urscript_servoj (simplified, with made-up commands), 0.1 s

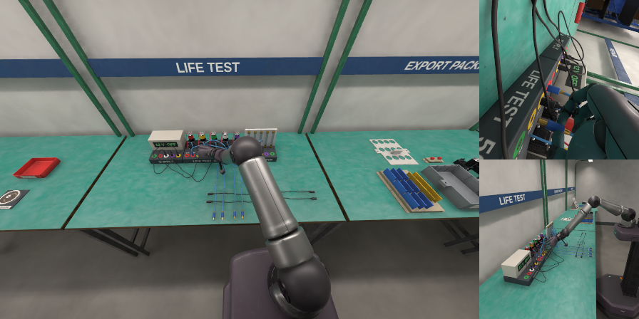R joints -21 70 -1 68 -50 -39 -38, 745 353 83, 88 19 -42, -19 98 5, 1, tips 18 36 105, 19 58 107, 7 46 62, -10 43 56, -22 42 50. Torso joints 702. Base. Camera 22 153 786, 67 -2 -74, -3 -100 0
servoj([-0.3741, 1.2171, -0.0203, 1.1822, -0.8795, -0.6882, -0.6584])
rq_move(253)
set_thumb([0.018, 0.036, 0.105])
set_index([0.019, 0.058, 0.107])
set_middle([0.007, 0.046, 0.062])
set_ring([-0.010, 0.043, 0.056])
set_little([-0.022, 0.042, 0.050])
set_torso([0.702])
set_base([0.000, 0.000, 0.0000])

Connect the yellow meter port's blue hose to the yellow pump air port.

servoj([-0.3737, 1.2399, -0.0203, 1.1494, -0.8884, -0.6821, -0.6468])
rq_move(255)
set_thumb([0.019, 0.045, 0.101])
set_index([0.020, 0.049, 0.103])
set_middle([0.007, 0.046, 0.063])
set_ring([-0.011, 0.043, 0.055])
set_base([0.000, 0.000, 0.0001])
